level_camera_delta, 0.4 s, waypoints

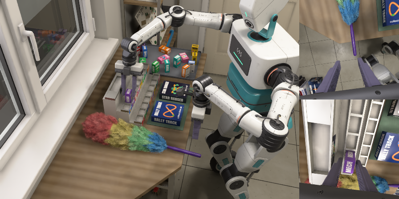R -112 1110 1264, -5 98 -20, 97 0 -25, 38. L 191 1058 960, 0 100 0, 25 0 97, 50. Base. Camera 1255, 0 67 74, 100 1 0

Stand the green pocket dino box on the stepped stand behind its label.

R503447525500500500510 L500500500499500499500 B499500500
